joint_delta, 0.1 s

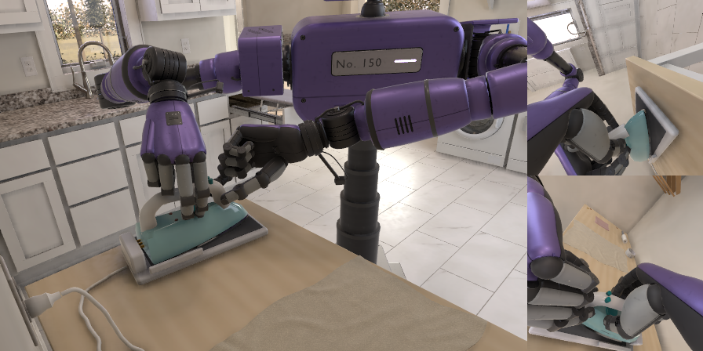R joints -3 83 21 137 77 -72 25, 560 -499 116, 3 -6 -100, 94 35 0, 33, tips 26 52 217, 42 111 218, 10 113 218, -17 72 102, -38 71 92. L joints 100 -3 -105 108 6 -23 14, 511 -432 117, 64 -67 -37, 72 69 0, 13, tips 26 -56 217, 27 -111 219, 12 -79 109, -18 -75 98, -39 -73 89. Torso joints 412. Camera 1337 -254 539, -91 -8 -41, -6 100 -6

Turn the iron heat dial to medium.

R504510498500503501507534t500480500i500525501m500519500r499500506l502496505 L503502501503510501493487t500497499i501503499m500500500r499500500l500500501 T498
